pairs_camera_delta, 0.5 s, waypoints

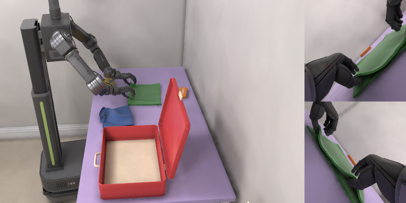R -143 -36 2164, 60 64 48, 73 -69 1, 16, tips 13 25 104, 17 54 105, 4 54 105, -11 54 102, -23 56 92. L -141 -129 2321, 60 70 39, -79 46 40, 17, tips 12 -25 105, 17 -54 105, 3 -54 105, -10 -54 102, -23 -55 92. Base. Camera 1097, 0 -86 -51

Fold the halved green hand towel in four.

R: position x=-28 y=-16 z=-11 rotation rx=+0.5 ry=-2.1 rz=+0.5 grip=+11 thumb thumb_x=+0 thumb_y=-5 thumb_z=+0 index index_x=+0 index_y=+6 index_z=+0 middle middle_x=+0 middle_y=+5 middle_z=+0 ring ring_x=+0 ring_y=+6 ring_z=+0 little little_x=+0 little_y=+6 little_z=+0 | L: position x=-29 y=-19 z=-12 rotation rx=-0.6 ry=+0.6 rz=+1.9 grip=+11 thumb thumb_x=+0 thumb_y=+6 thumb_z=+0 index index_x=+0 index_y=-6 index_z=+0 middle middle_x=+0 middle_y=-6 middle_z=+0 ring ring_x=+0 ring_y=-6 ring_z=+0 little little_x=+0 little_y=-6 little_z=+0 | base forward=+0 left=+0 turn_left=+0.0
